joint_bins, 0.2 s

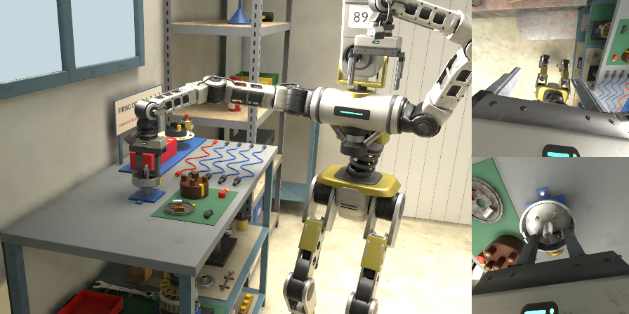R joints 106 61 -120 55 -75 82 -24, 484 -540 928, 0 0 -100, 26 -97 0, 49. L joints 157 26 -112 87 148 -105 57, 324 110 1273, 0 0 -100, 0 -100 0, 110. Torso joints 385. Base. Camera 1586 424 1455, -82 -48 -31, -51 86 3

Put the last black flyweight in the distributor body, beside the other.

144 126 122 130 130 139 136 114 128 128 128 128 128 128 128 255 128 128 128 128
